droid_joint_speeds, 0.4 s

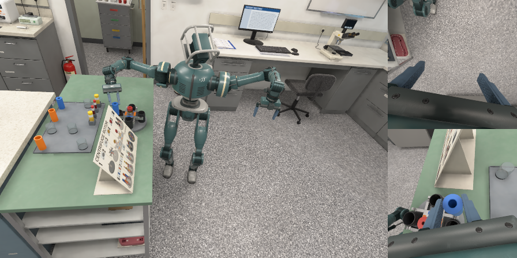R joints 98 118 -85 118 -66 65 -33, 340 -461 198, 60 34 -73, 50 -86 2, 38. L joints 11 115 4 100 117 -100 11, 335 473 284, 0 0 -100, 0 100 0, 110. Torso joints 381. Base. Camera 1432 38 1034, -76 2 -65, -9 99 13

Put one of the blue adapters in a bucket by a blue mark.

[0.01, -0.17, -0.10, 0.29, 0.06, -0.10, -0.05, 1.00, 0.01, 0.00, 0.00, 0.00, 0.00, 0.00, 0.00, 0.00, 0.001, 0.000, 0.000, 0.000]
